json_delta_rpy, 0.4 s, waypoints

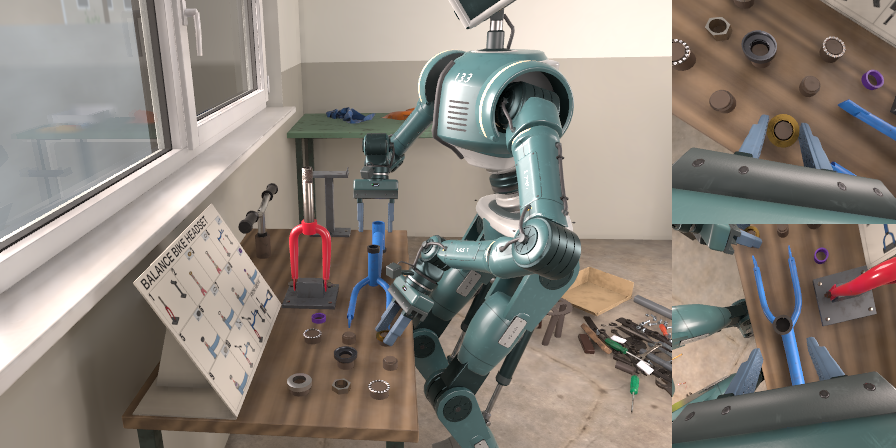R 289 -57 162, 8 33 -94, 97 -25 0, 62. L 324 221 23, 57 8 -82, 13 -99 0, 42. Base. Camera 562 1264 662, -12 -93 -34, -99 14 -2

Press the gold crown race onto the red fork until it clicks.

{"right": {"rotation": {"roll": 0.0, "pitch": 0.0, "yaw": -0.6}}, "left": {"position": {"x": 0.3, "y": -1.3, "z": 11.0}, "rotation": {"roll": -0.1, "pitch": -0.1, "yaw": -0.1}, "grip": 0.28}}
